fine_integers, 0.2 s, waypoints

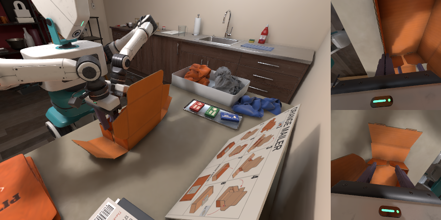R 481 -103 83, 1 11 -99, -100 -7 -2, 71. L 389 -45 60, 7 -43 -90, 100 7 4, 2. Base. Camera 904 -347 495, -48 67 -57, 81 59 2
48061,-10290,8336,-22322,20847,957,7109,38866,-4484,5988,18876,20048,-3883,231,0,0,0

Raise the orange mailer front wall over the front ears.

47634,-10322,7588,-22475,20889,1150,7190,39031,-4448,5640,18751,20154,-3894,41,-10,4,-1
